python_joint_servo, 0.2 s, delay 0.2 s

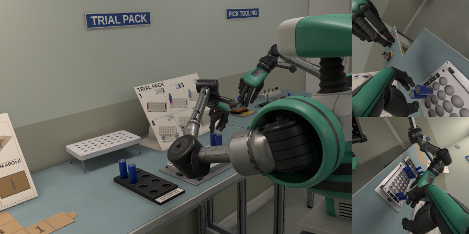R joints 78 70 -43 105 112 -82 -61, 491 -255 201, 34 1 -94, -1 100 1, 31, tips 15 24 124, 24 70 125, 6 70 126, -10 41 66, -21 39 59. L joints 78 10 -56 86 64 -76 -27, 543 -113 116, 30 3 -95, -8 100 0, 32, tips 14 -23 124, 24 -71 126, 6 -70 125, -10 -41 60, -21 -39 55. Torso joints 208. Base. Camera -276 846 529, 71 -65 -27, -69 -72 -6
right.servo_j([1.356, 1.223, -0.746, 1.835, 1.951, -1.429, -1.072])
right.gripper.move(0.031)
right.move_thumb(0.015, 0.024, 0.124)
right.move_index(0.024, 0.070, 0.125)
right.move_middle(0.006, 0.070, 0.126)
right.move_ring(-0.010, 0.041, 0.066)
right.move_little(-0.021, 0.039, 0.059)
left.servo_j([1.360, 0.166, -0.972, 1.509, 1.109, -1.334, -0.472])
left.gripper.move(0.032)
left.move_thumb(0.014, -0.023, 0.124)
left.move_index(0.024, -0.071, 0.126)
left.move_middle(0.006, -0.070, 0.125)
left.move_ring(-0.010, -0.041, 0.060)
left.move_little(-0.021, -0.039, 0.055)
torso.move(0.208)
base.move(0.000, 0.000, 0.000)

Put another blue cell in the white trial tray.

left.servo_j([1.305, 0.400, -0.869, 1.674, 1.163, -1.389, -0.490])
left.move_index(0.024, -0.070, 0.126)
left.move_middle(0.006, -0.071, 0.125)
left.move_ring(-0.010, -0.039, 0.064)
left.move_little(-0.021, -0.039, 0.057)
